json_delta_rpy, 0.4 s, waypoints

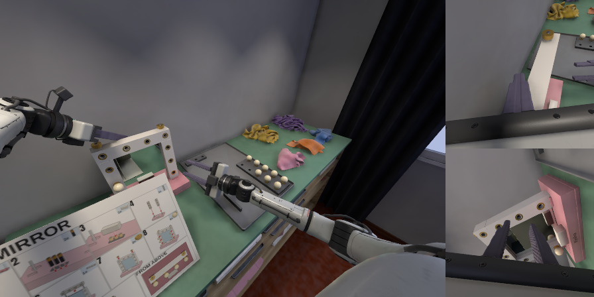R 654 -169 142, 86 51 0, -30 50 -81, 42. L 764 27 289, 48 -63 -61, -79 -61 0, 0. Base. Head -30 33. Camera 146 -45 567, 73 -42 -55, -50 -87 0

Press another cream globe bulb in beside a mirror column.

{"right": {"position": {"x": 6.6, "y": -82.9, "z": -6.3}, "rotation": {"roll": 7.7, "pitch": 10.9, "yaw": -9.6}}, "left": {"position": {"x": -2.9, "y": -0.4, "z": -9.9}, "rotation": {"roll": 0.4, "pitch": 0.5, "yaw": -0.2}}, "head": {"pan": 0.5, "tilt": 0.0}}
